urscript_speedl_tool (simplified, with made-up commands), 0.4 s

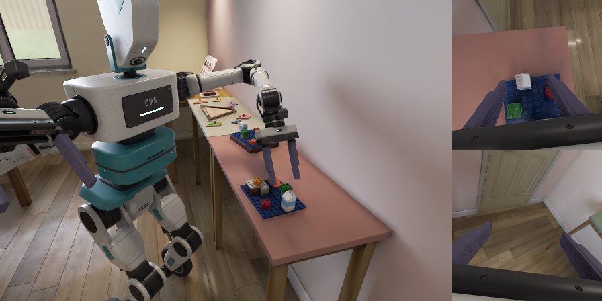R -280 236 340, 66 56 -49, -38 -31 -87, 128. L 186 440 687, 18 86 -47, -94 1 -34, 75. Base. Camera 554, 0 44 90, 100 0 0

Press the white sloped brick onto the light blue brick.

right: speedl(in_tool([0.000, 0.000, 0.000, 0.00, 0.00, 0.00]), a=5)
right: rq_move(0)
left: speedl(in_tool([-0.051, 0.045, -0.097, 0.00, 0.00, 0.00]), a=5)
left: rq_move(105)
set_base([0.000, 0.000, 0.000])
